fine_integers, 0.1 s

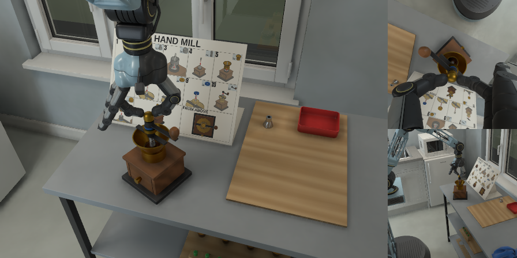R 695 2 227, 0 0 -100, -39 92 0, 17, tips 0 -22 158, 30 104 173, 0 19 160, -30 100 174. Base. Camera 107 -351 769, 70 28 -66, 35 -94 -3
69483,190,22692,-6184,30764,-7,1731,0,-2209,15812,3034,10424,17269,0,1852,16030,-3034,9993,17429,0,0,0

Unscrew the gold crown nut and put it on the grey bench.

69461,117,22677,-12445,28807,5,275,0,-1651,15537,3034,10760,17043,0,766,15523,-3034,9685,17498,2,-1,-1
